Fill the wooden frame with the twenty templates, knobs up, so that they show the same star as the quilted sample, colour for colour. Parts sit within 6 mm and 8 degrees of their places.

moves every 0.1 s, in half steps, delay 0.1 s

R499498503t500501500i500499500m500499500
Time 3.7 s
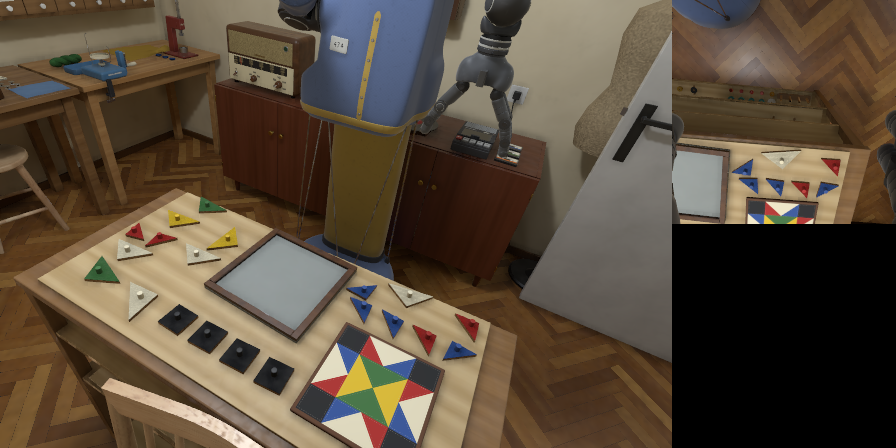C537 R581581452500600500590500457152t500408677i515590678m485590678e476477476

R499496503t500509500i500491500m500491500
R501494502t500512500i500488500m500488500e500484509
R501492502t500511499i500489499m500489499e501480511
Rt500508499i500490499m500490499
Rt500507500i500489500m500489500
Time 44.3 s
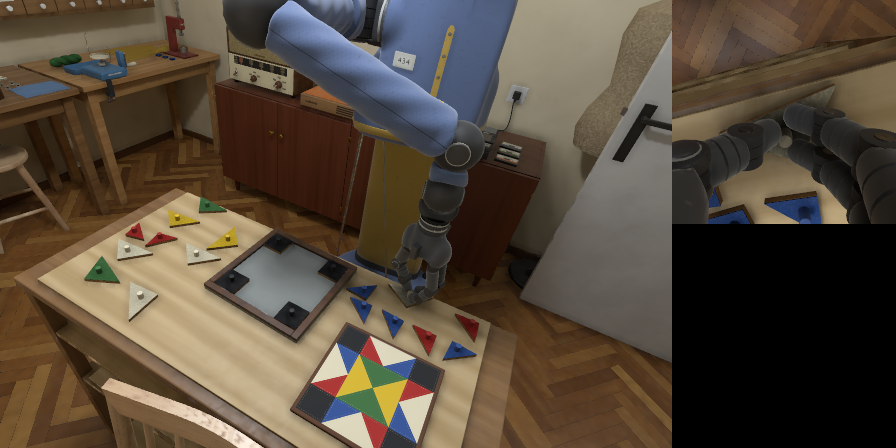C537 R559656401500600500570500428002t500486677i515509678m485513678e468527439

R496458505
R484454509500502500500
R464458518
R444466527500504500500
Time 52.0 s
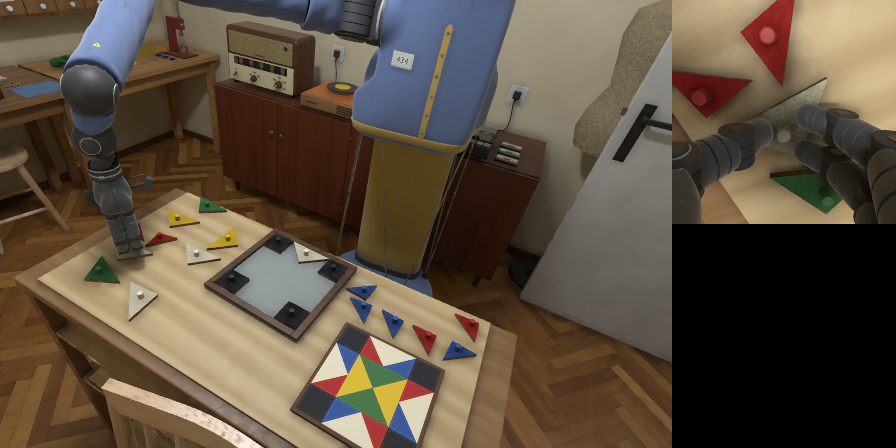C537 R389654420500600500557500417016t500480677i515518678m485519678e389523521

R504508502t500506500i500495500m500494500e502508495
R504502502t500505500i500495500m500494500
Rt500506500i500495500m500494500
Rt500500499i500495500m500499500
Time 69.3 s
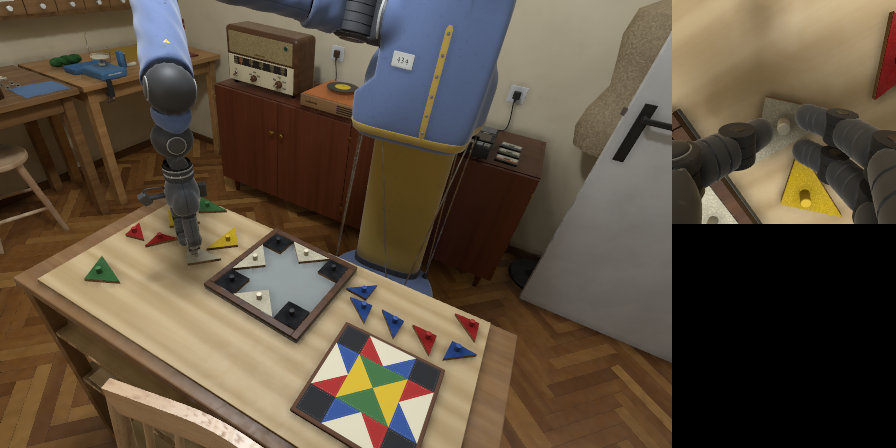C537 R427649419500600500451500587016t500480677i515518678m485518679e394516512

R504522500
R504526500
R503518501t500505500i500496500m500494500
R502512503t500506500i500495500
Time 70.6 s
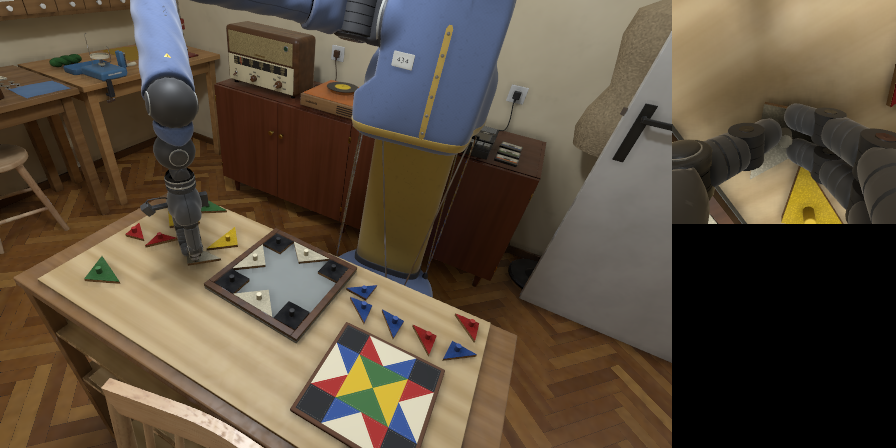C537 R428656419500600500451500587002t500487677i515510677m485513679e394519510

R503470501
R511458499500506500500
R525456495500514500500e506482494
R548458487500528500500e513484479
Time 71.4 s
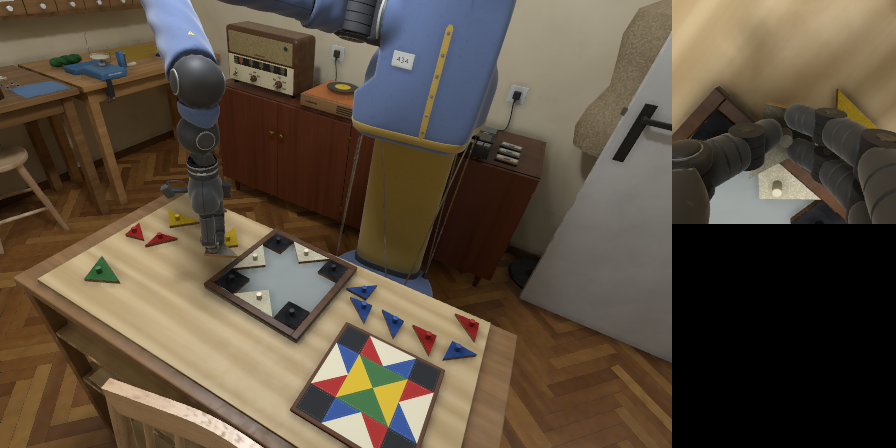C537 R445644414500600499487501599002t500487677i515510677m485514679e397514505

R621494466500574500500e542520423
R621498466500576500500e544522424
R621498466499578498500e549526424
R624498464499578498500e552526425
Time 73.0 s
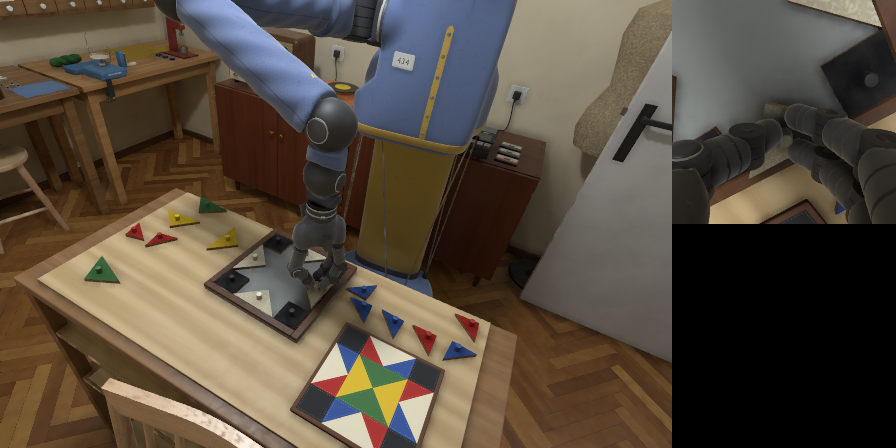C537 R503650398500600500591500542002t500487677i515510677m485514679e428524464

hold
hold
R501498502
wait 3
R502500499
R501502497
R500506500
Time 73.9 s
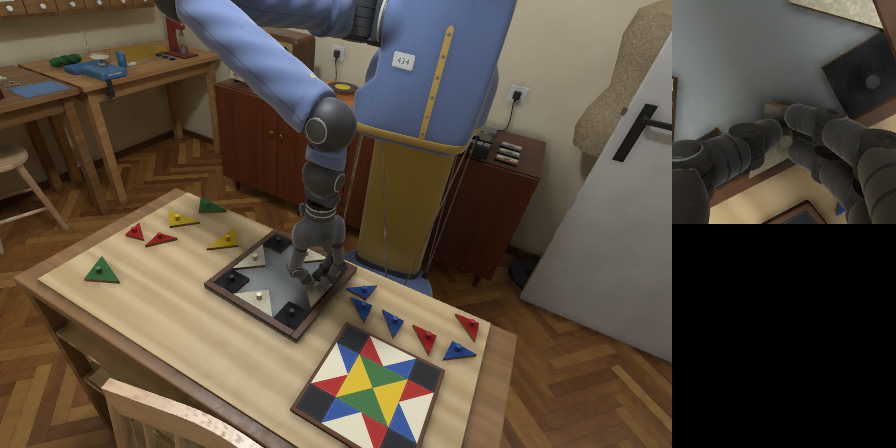C537 R503651398500600500591500542002t500487677i515510677m485514679e427524465

R501508502
R503508501
R504506500
R504504500
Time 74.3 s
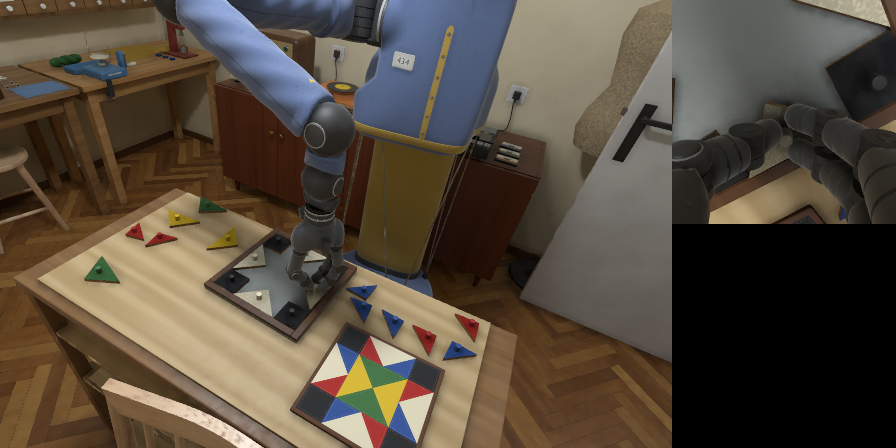C537 R502653398500600500591500542002t500487677i515510677m485514679e427525464

R503502501
R503502501
R503502501
hold
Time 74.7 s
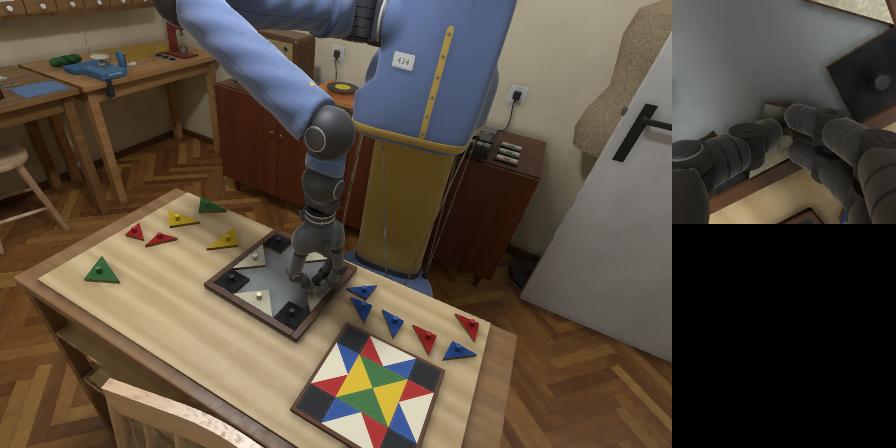C537 R503654398500600500591500542002t500487677i515510677m485513679e428526464

hold
Rt500501499m500497499
R503498501t500499500m500499500
Rt500498500i500502500m500502500
Rt500497500i500503500m500503500
R503496501t500496500i500505500m500505500
R503492501t500494500i500506500m500506500
R501482502i500505501m500504500
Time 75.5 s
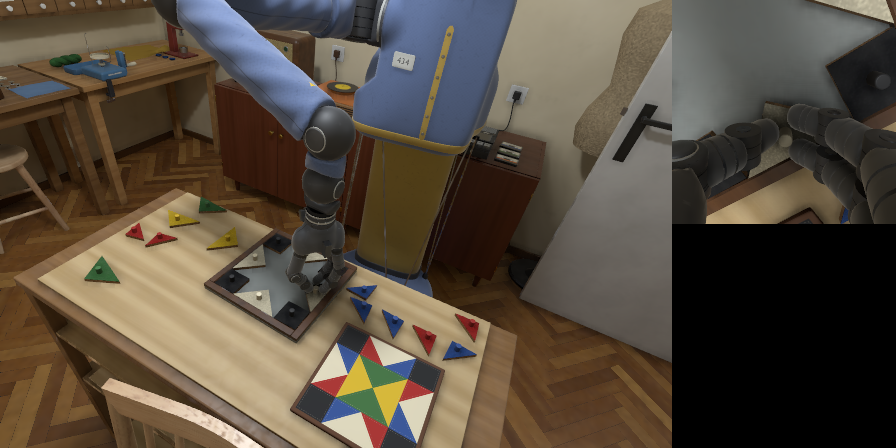C537 R503654397500600500591500542008t500484677i515513677m485516679e428526464

R503472501t500498500i500504501
R510462501m500500499
R521458504500502500500m500499499
R539464508e518482487
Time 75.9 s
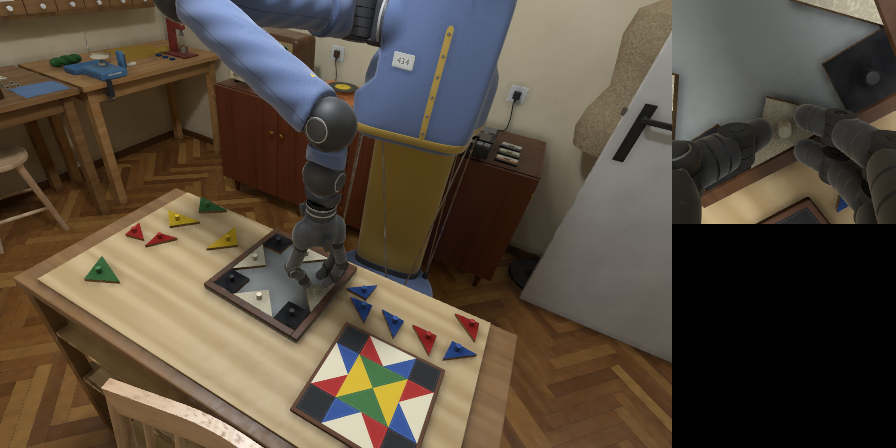C537 R503649398500600500591500542016t500480677i515518678m485519679e428523464

R556478510e530488476
R578494511e540504466
R591510515e548518459
R587516515e551518460
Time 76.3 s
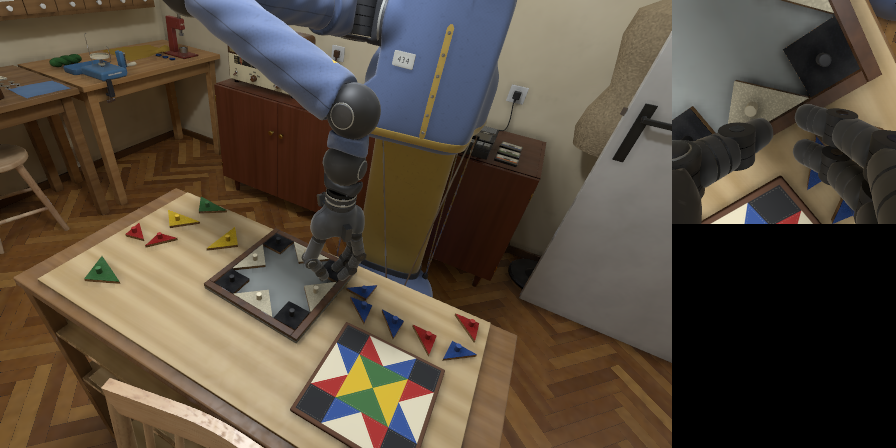C537 R514644399500600500591500541016t500480677i515518678m485519678e433520460

R571516512
R552516510
R532512507
R515506503
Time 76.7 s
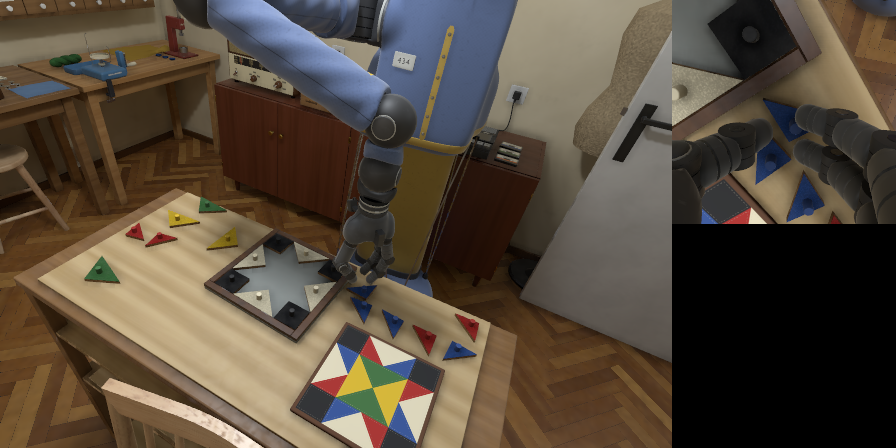C537 R529648402500600500591500541016t500480677i515518678m485519678e442524453

hold
R503498501
hold
R503500501
R504512502
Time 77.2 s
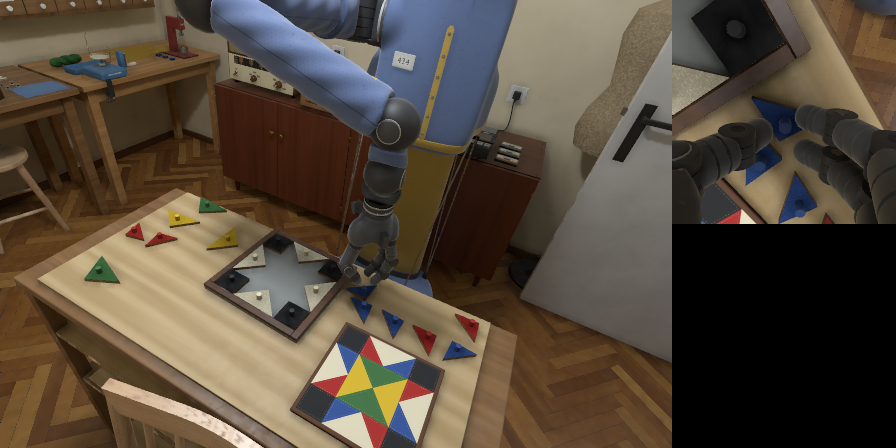C537 R531649402500600500591500541016t500480677i515518678m485519678e443525453

R504524502
R503524501
R503518501t500505500i500496500m500496500
R504512502t500506500i500495500
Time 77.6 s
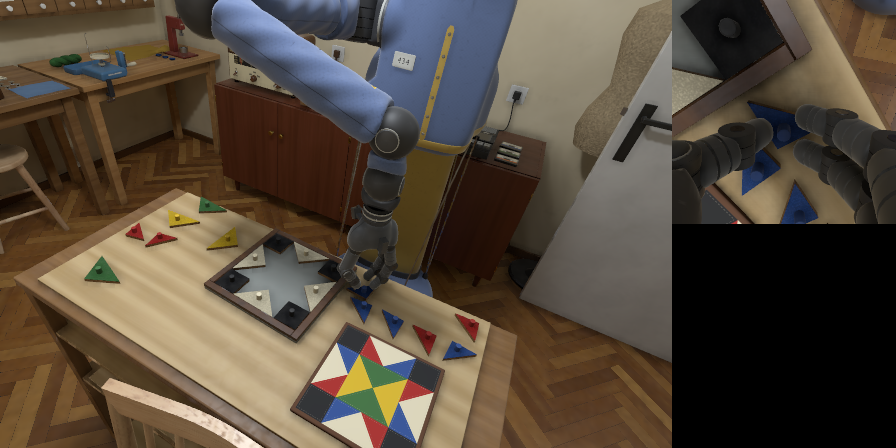C537 R531653402500600500591499541016t500480677i515518678m485519678e443528452

R504508502t500506500i500495500m500495500
R503504501t500506500i500495500m500495500
Rt500506500i500495500m500495500
Rt500501500i500495500m500501500
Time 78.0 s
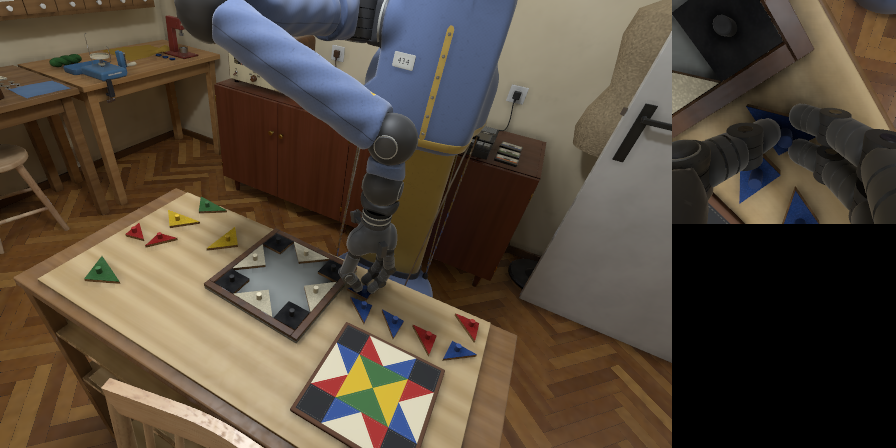C537 R531656402500600500591500541005t500486677i515513678m485514678e444529452

Rt500502499i500499500m500498499
Rt500504498i500500499m500496498
hold
R504498502t500503499
R504486502
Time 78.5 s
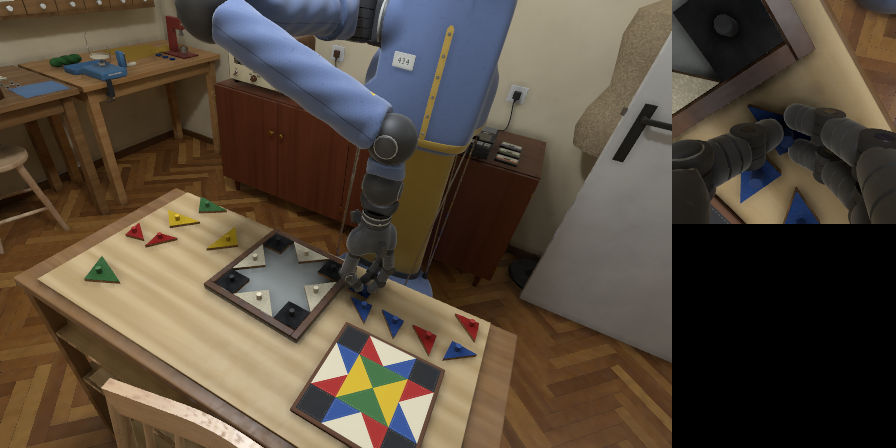C537 R531656402500600500591500541001t500488677i515509677m485515678e444529452

R503472501500502500500
R497458499500506500500e498470505
R492456498500512500500e498454508
R481458495500526500500e495448512
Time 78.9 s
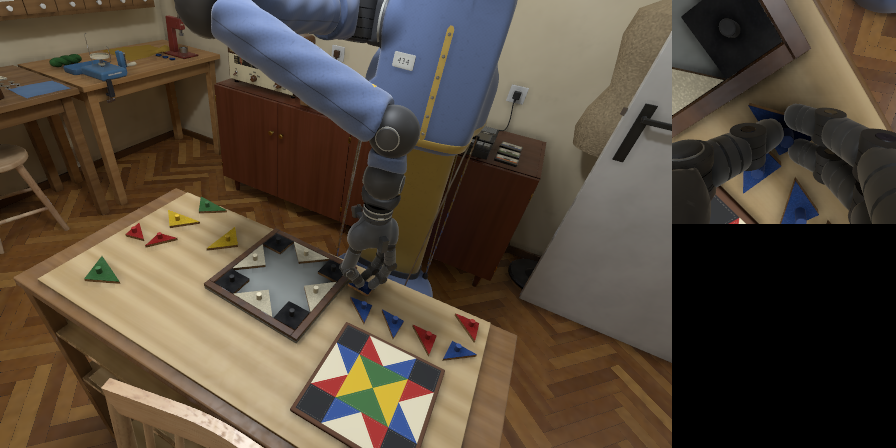C537 R531651402500600500592500540002t500488677i515510677m485515678e443526452

R471464493500540500500e488464516
R457472490501552502500
R448484486500562500500
R444492483500570500500e464514522
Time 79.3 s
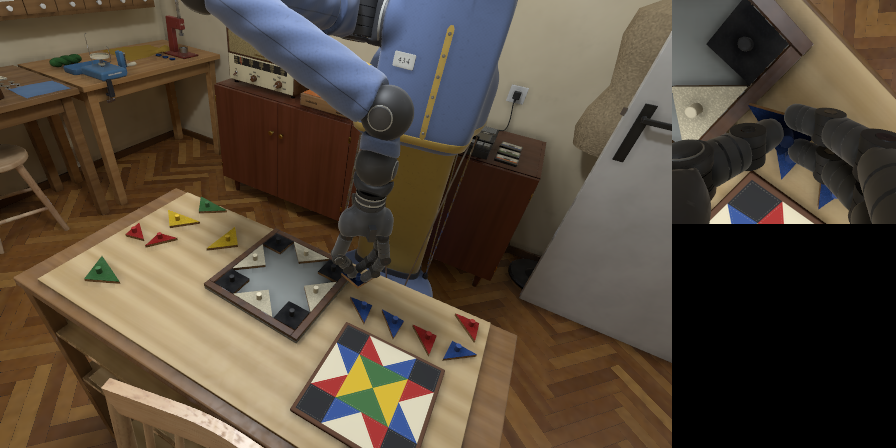C537 R524644401500600500599500514002t500488677i515510677m485515678e440518456

R443496484500574500500e477488520
R443496484501574502500e478482522
R443496484498574501500e472504523
R444498486500572500500e465520524
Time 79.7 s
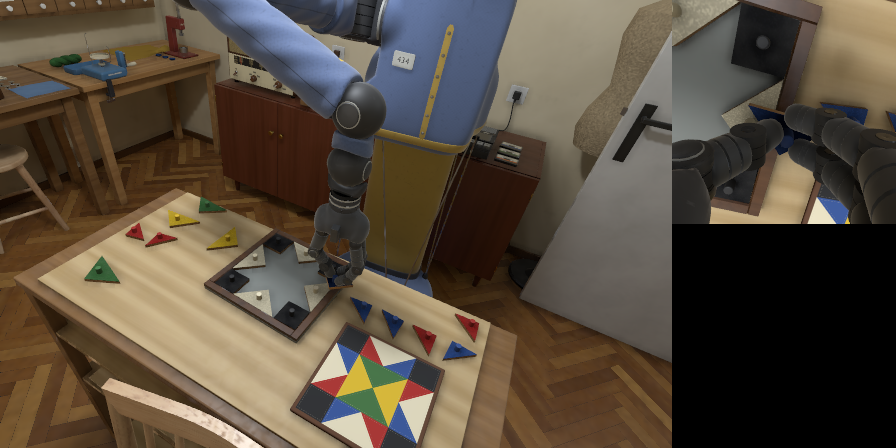C537 R512643397500600500592500462002t500488677i515510677m485515678e434516460

R445500485500570500500
R451506486500562500500
R462510489499550503500
R474516494499534503500
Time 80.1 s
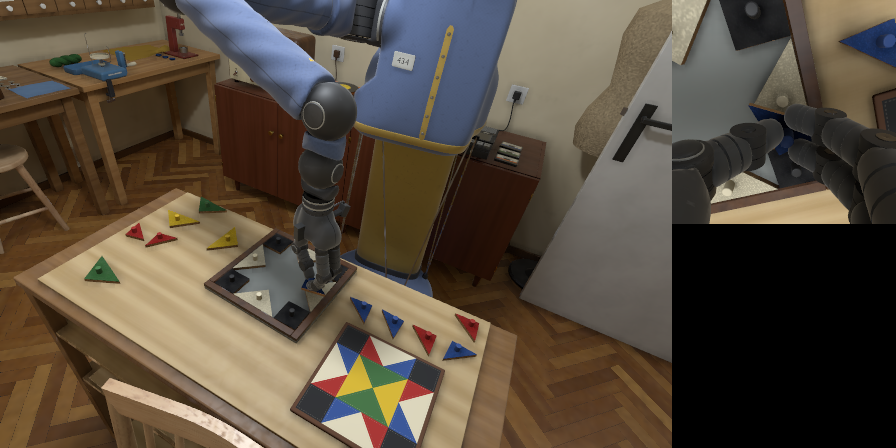C537 R500644393501600500562500422002t500488677i515510677m485515678e427521465

R486520496498522501500
R495524498
R500524500
R503514501500500500500
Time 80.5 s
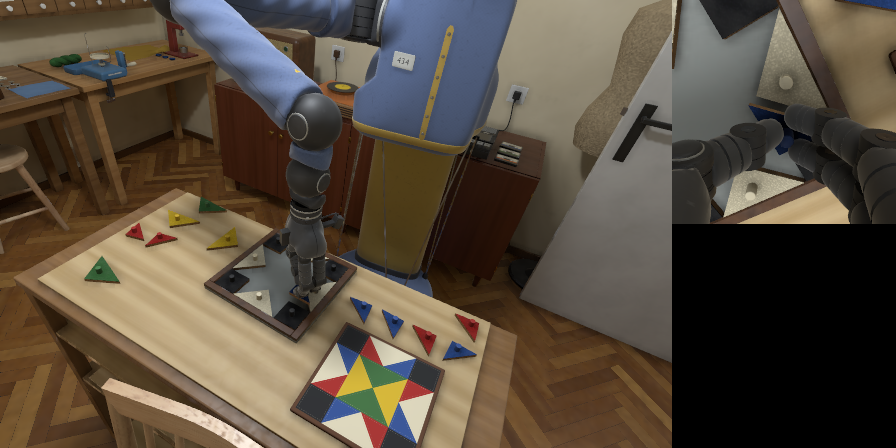C537 R496648392500600500547500412002t500488677i515510677m485515678e425525466

hold
hold
hold
R503498501
Re504500495
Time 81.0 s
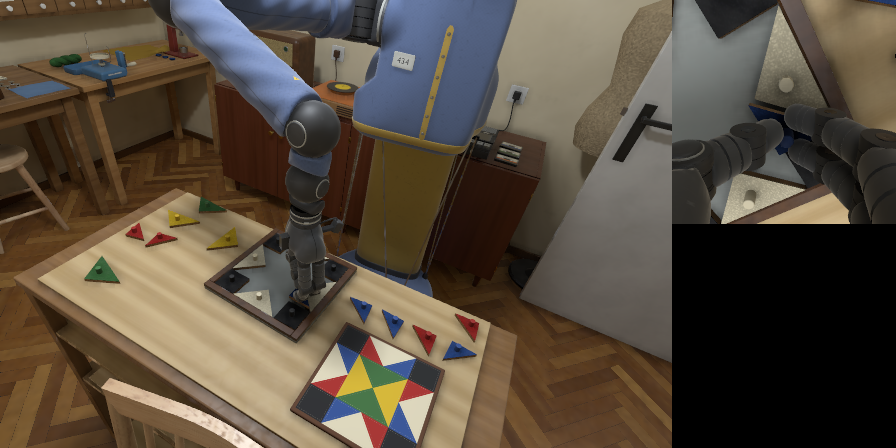C537 R496650392500600500547500412002t500488677i515510677m485515678e425527466

R504498500
hold
R504500502
hold
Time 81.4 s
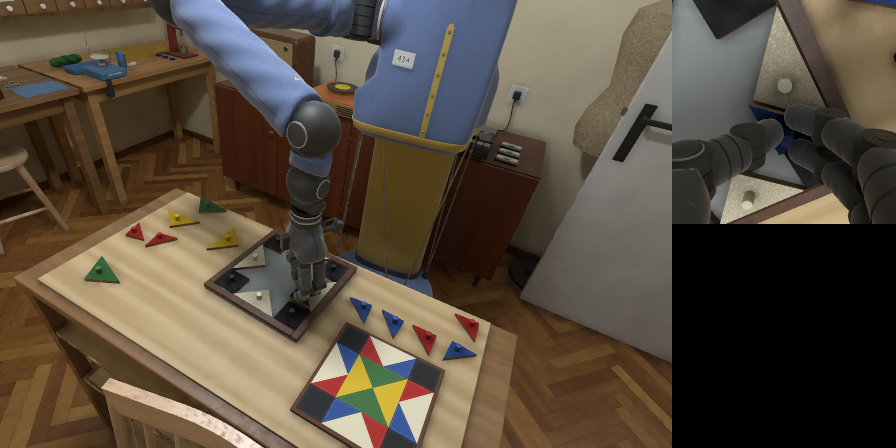C537 R496651392500600500547500412002t500488677i515510677m485515678e426526465

hold
R501498502
R500500504
R500506504
R501508502
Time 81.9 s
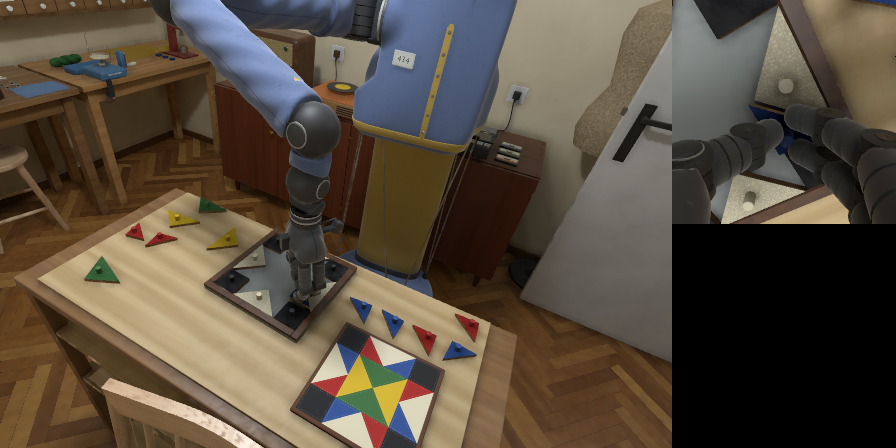C537 R496651392500600500547500412002t500488677i515510677m485515678e426526466

R501508502
R503506501
R504502500
R505500497
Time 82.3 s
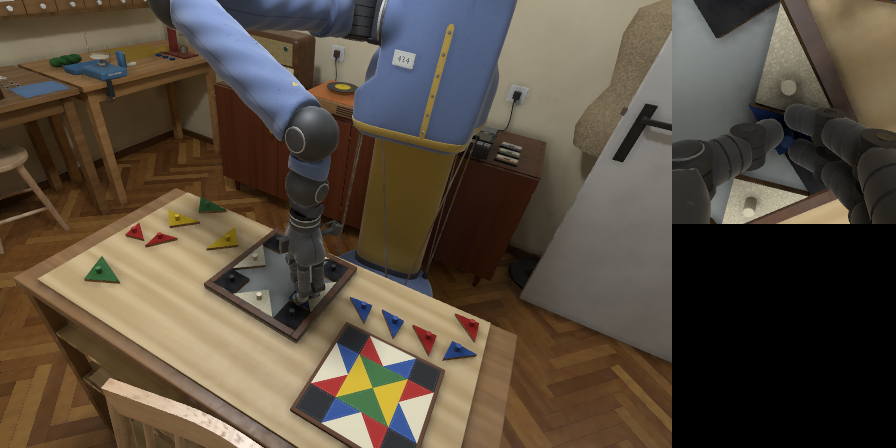C537 R495653392500600500547500412002t500488677i515510677m485515678e425528465

R505500497
R506500494
R505500497
R504502500
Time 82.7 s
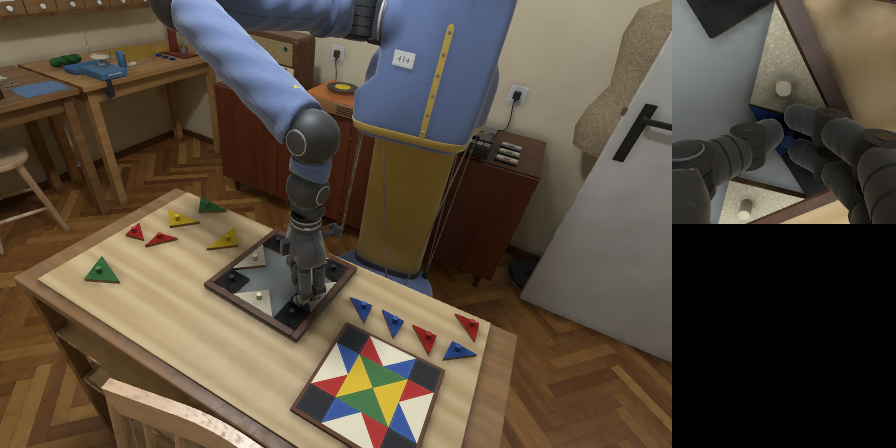C537 R496654391500600500547500412002t500488677i515510677m485515678e426528465

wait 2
Rt500501499m500498499
R501498502t500499500m500499500
Rt500498500i500502500m500502500
R503496501t500497500i500503500m500503500
Rt500496500i500505500m500504500
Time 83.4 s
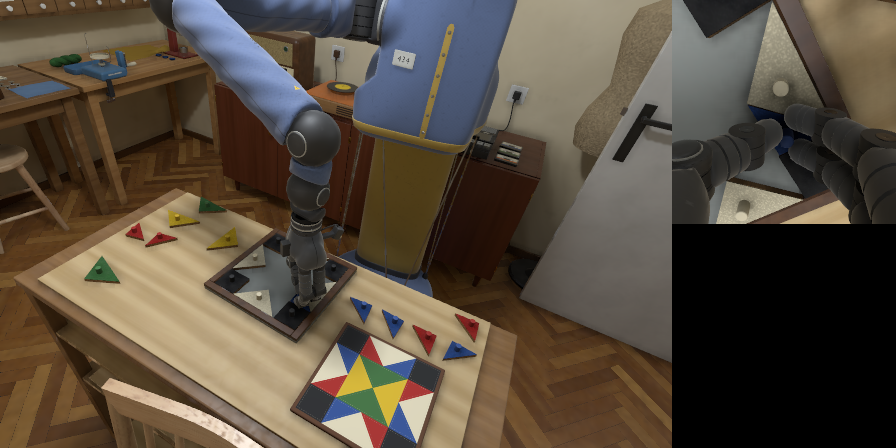C537 R496654391500600500547500412003t500487677i515510677m485515679e426529464

R503492501t500493500i500506500m500505500
R501482502t500495500i500506501m500502500
R503470501m500500499
R511462499m500499500e508474498
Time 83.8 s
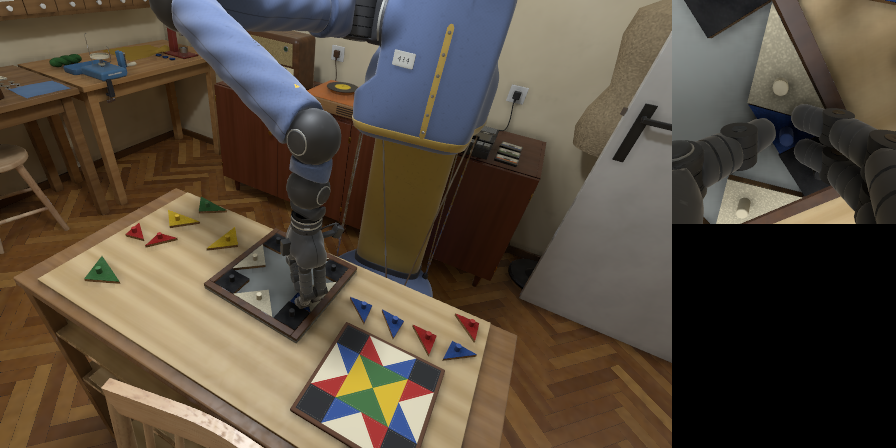C537 R496653391500600500547500412015t500481677i515516677m485520678e426528465

R524458493m500499500e524458486
R546464488e542452474
R567476480500502500500e553468463
R591490474e567498448
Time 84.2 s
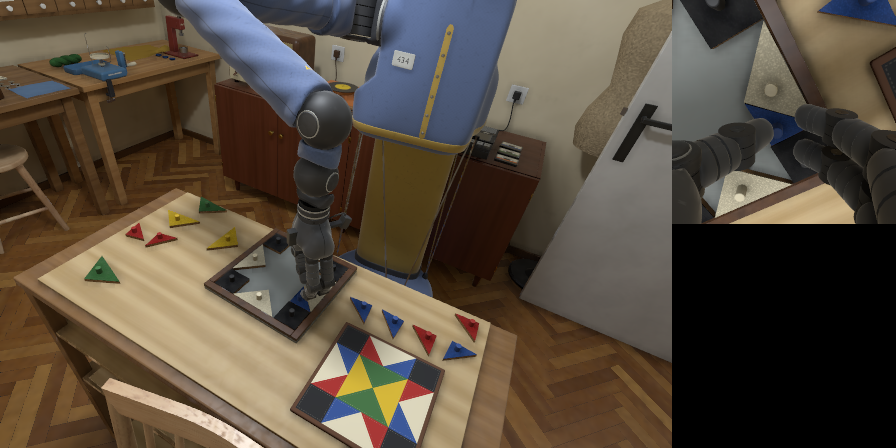C537 R501645390500600499547499412016t500480677i515518678m485519678e431519463

R606494468500504500500e574508444
R616498466e587512439
R620496464500502500500e593514440
R623496465500502500500e598514442
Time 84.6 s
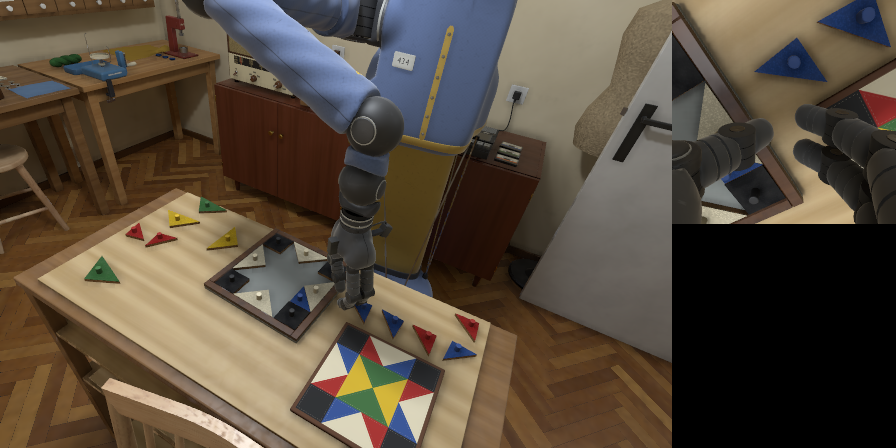C537 R522644383500600500545500411016t500480677i515518678m485519678e447519451

R623500465
R624498464498502501500
R624498464497504499500e605520454
R620504464e608518459
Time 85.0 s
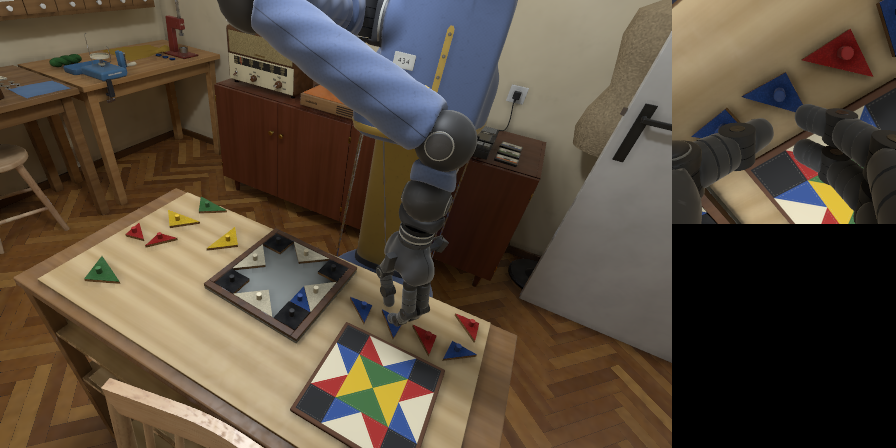C537 R547644376500600501544501410016t500480677i515518678m485519678e468521440

R615512467500502500500e607524465
R601518471500502500500e601528471
R585516475
R557514484497502499500
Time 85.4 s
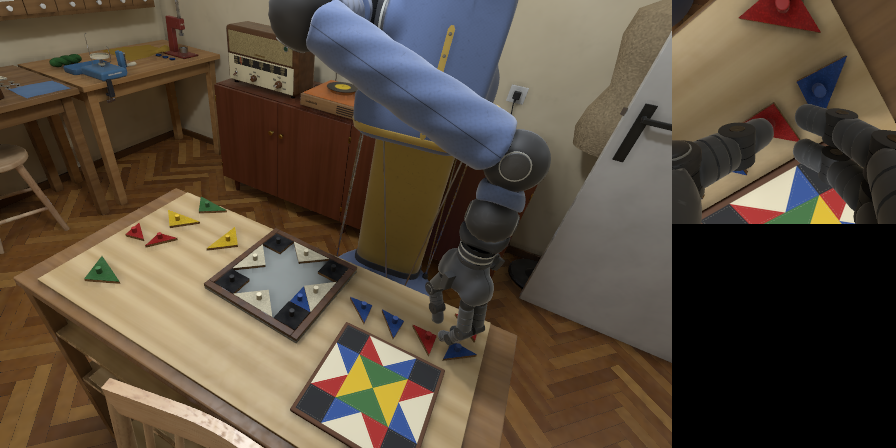C537 R571647369500600501542501409016t500480677i515518678m485519678e491525433

R535512492
R517506497
hold
hold
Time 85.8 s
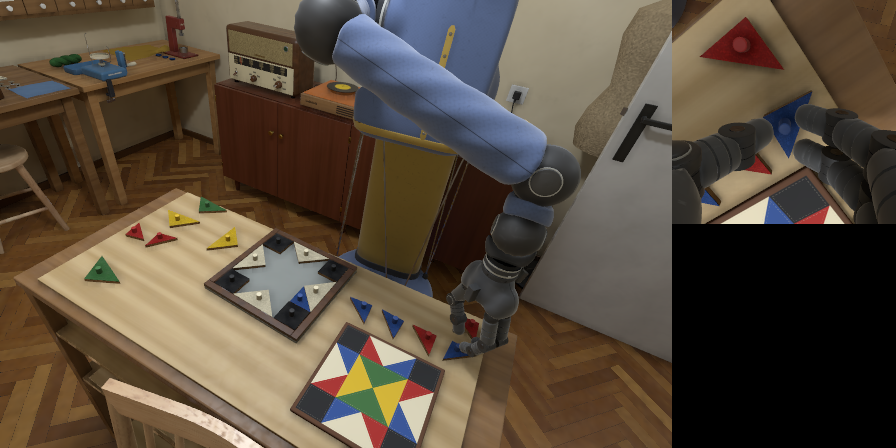C537 R580649366500600500541500409016t500480677i515518678m485519678e500528431

R499498503
hold
hold
R499498503
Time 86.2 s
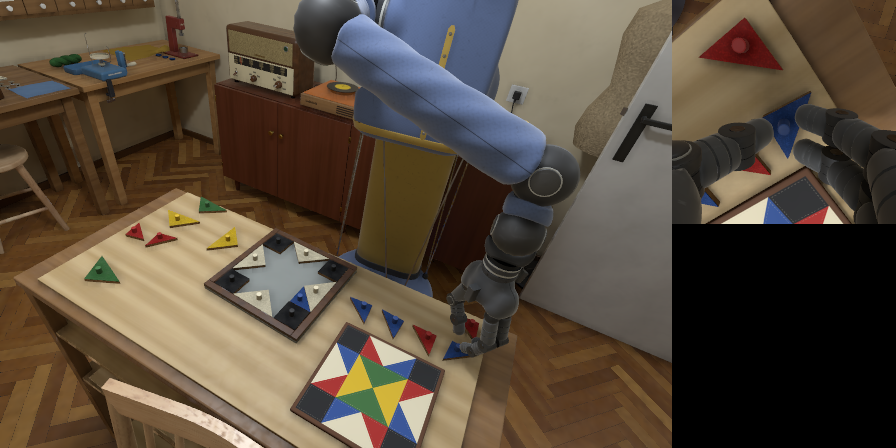C537 R580649366500600500541500409016t500480677i515518678m485519678e499528431

hold
hold
hold
R500510500
R500522500
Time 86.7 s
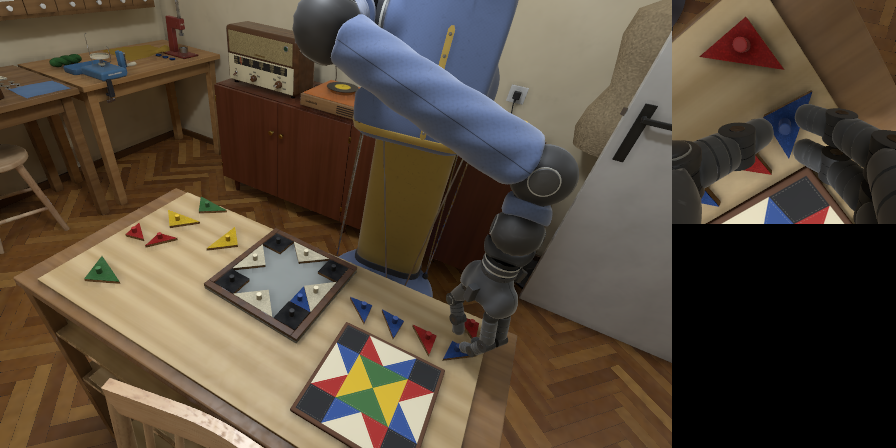C537 R580650366500600500541500409016t500480677i515518678m485519678e499529431

R501526502
R501518502t500505500i500496500m500495500
R501512502i500495500
R501508502t500505500i500495500m500495500
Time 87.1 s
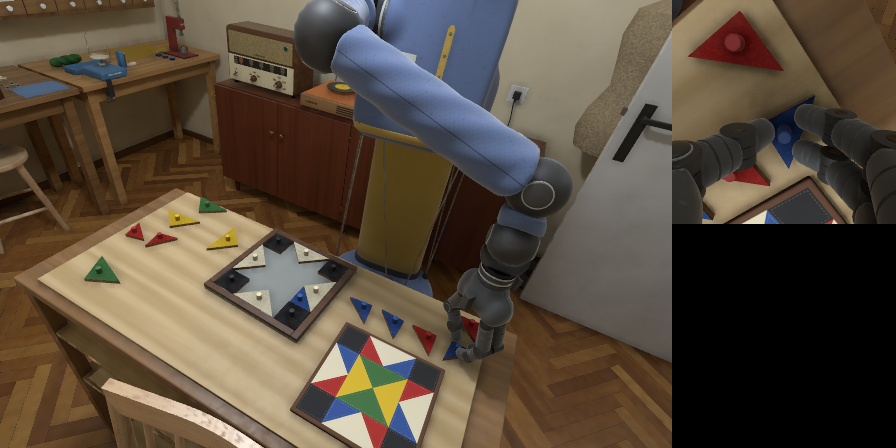C537 R580655366500600500541500409012t500482677i515516678m485517678e500532430

Rt500505500i500495500m500494500
Rt500505500i500495500m500495500
Rt500501500i500495500m500499500
Rt500502499i500499500m500497499
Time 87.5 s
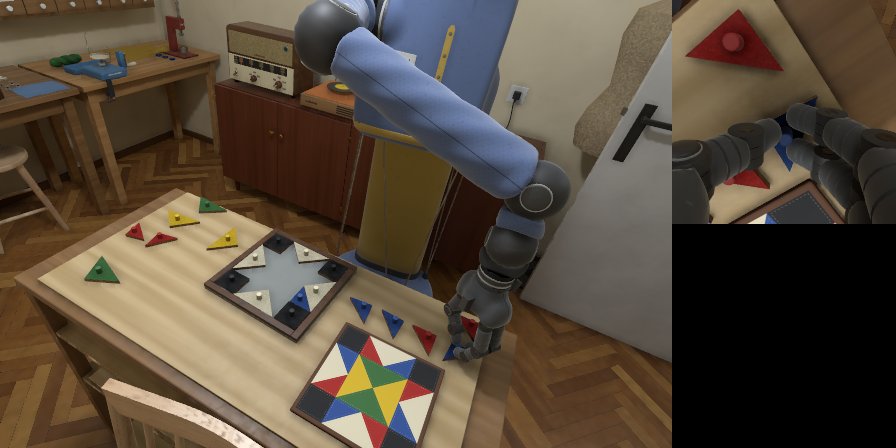C537 R580656366500600500541500409003t500486677i515510678m485513679e500533430

Rt500503498i500500499m500496498
Rt500505498i500499499m500495498
hold
Rt500504499
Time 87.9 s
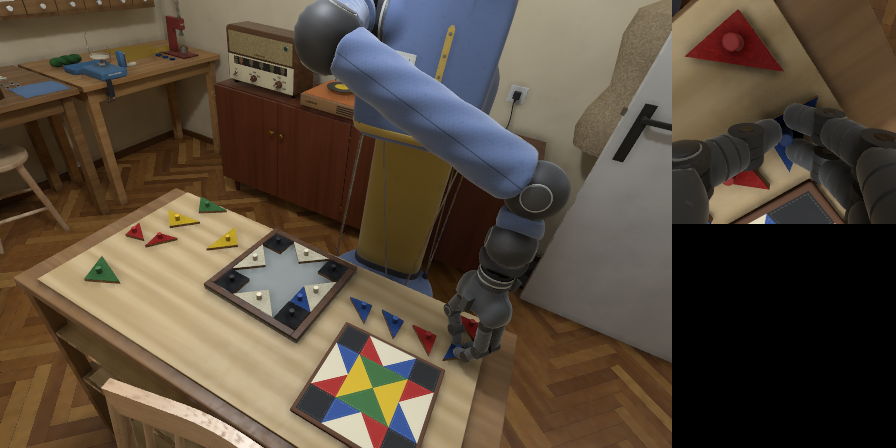C537 R580656366500600500541500409001t500487677i515509677m485513679e500533430

hold
R504500502
hold
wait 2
R501486502
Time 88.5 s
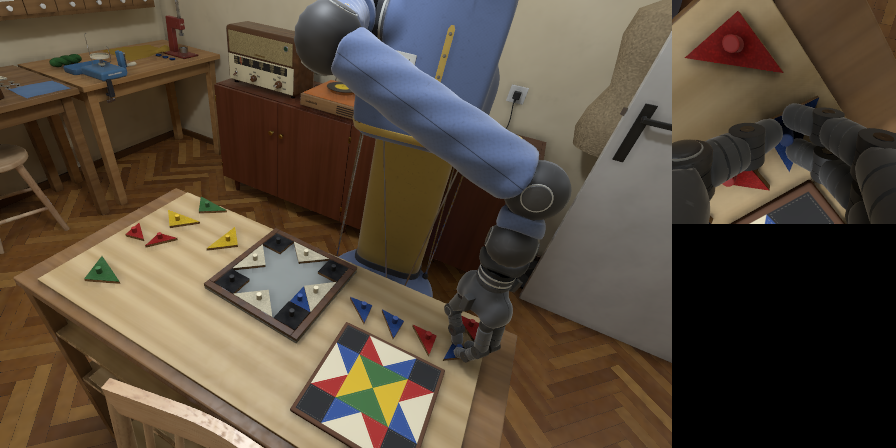C537 R580656366500600500541500409001t500487677i515508677m485513679e500533430

R499472503
R493458504e495472503
R482454508
R457456513500498500500
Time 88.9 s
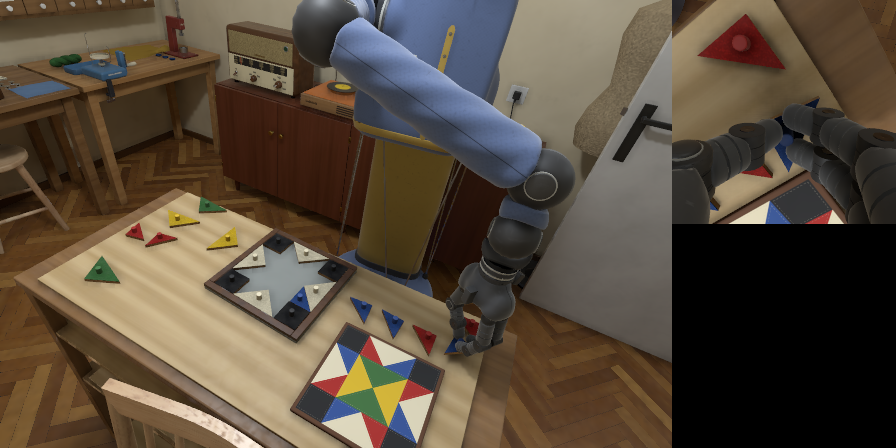C537 R579650366500600500541500409001t500487677i515508677m485513679e499530431

R432466522
R410474528500498500500
R394482532500496500500e402478530
R384490538e396482536
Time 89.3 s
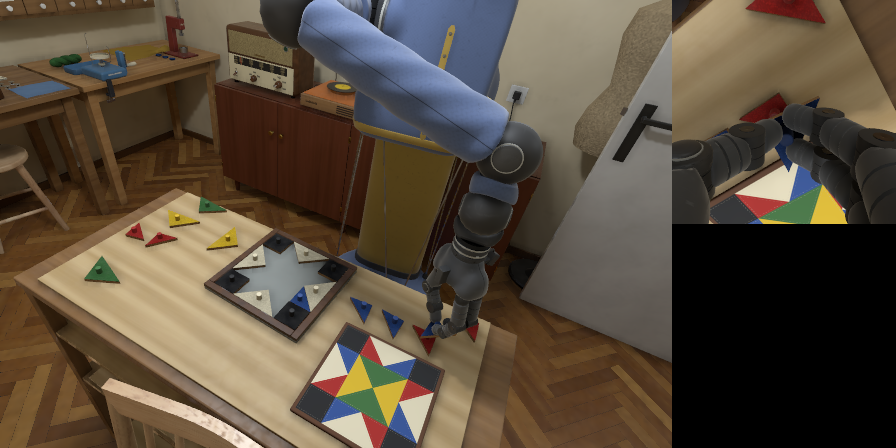C537 R563644371500600499542499409001t500487677i515508677m485513679e485524434

R380494540503496501500e395486541
R378496540503496501500e397492545
R378498537501496502500e399496548
R379500539e403494553
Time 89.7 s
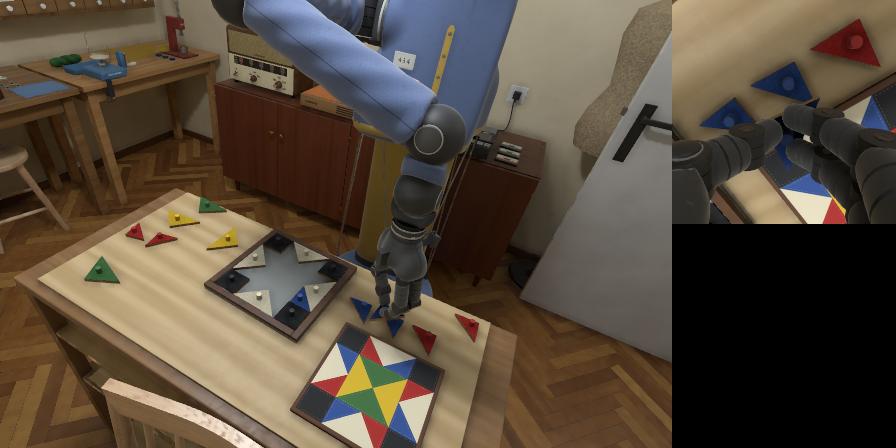C537 R537643378500600500545500411001t500487677i515508677m485513679e462520443

R381500538502496499500e406492558
R379498539502496499500e410494560
R379496539501496502500e414494563
R379496539e417494565
